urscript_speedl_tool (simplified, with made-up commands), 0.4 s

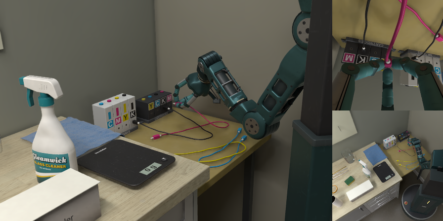R 33 501 1396, -64 69 34, -66 -29 -69, 10, tips 0 -14 151, 13 8 152, -9 5 149. Base. Camera 607, -1 36 93, 100 3 0

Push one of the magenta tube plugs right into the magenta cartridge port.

speedl(in_tool([-0.090, -0.160, 0.119, 0.49, -0.25, 0.20]), a=5)
rq_move(255)
set_thumb([0.000, 0.010, -0.004])
set_index([-0.013, -0.008, -0.006])
set_middle([0.014, -0.007, -0.006])
set_base([0.000, 0.000, 0.000])
